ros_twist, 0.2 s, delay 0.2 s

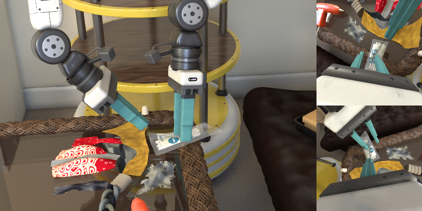R 625 -43 59, 2 67 -74, 100 -4 0, 0. L 649 47 41, 29 -8 -95, -94 -21 -27, 40. Camera 1622 -21 681, -86 2 -50, 4 100 -4

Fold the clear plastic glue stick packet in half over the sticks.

right_twist: {linear: {x: -0.032, y: 0.053, z: -0.052}, angular: {x: 0.00, y: 0.00, z: 0.00}}
right_gripper: {position: 0.000}
left_twist: {linear: {x: 0.000, y: 0.000, z: 0.000}, angular: {x: 0.00, y: 0.00, z: 0.00}}
left_gripper: {position: 0.040}
